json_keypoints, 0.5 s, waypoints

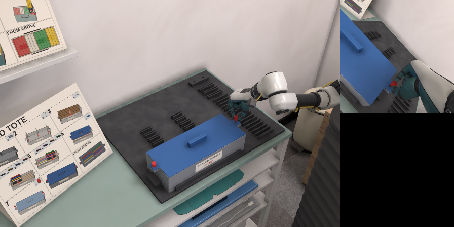R 319 -374 126, 2 -3 -100, 57 -82 3, 3, tips 15 35 124, 16 61 126, 6 44 70, -10 41 62, -21 40 56. Base. Camera 835 608 1106, -19 -72 -67, -96 26 -1
{"arm": {"points": [316.9, -370.3, 246.3, 312.8, -364.2, 126.0, 325.7, -382.8, 126.7], "thumb": [15.0, 34.7, 124.3], "index": [15.7, 60.8, 125.6], "middle": [6.4, 43.8, 70.4], "ring": [-9.6, 40.6, 62.5], "little": [-21.0, 40.0, 56.5]}, "base": [0.0, 0.0, 0.000]}

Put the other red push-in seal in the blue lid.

{"arm": {"points": [316.3, -370.7, 231.2, 312.9, -365.5, 111.0, 324.4, -381.9, 111.6], "thumb": [16.0, 41.1, 122.3], "index": [16.9, 54.1, 123.2], "middle": [6.4, 43.9, 65.2], "ring": [-9.5, 40.9, 58.2], "little": [-21.2, 40.2, 53.5]}, "base": [0.0, -0.1, 0.000]}
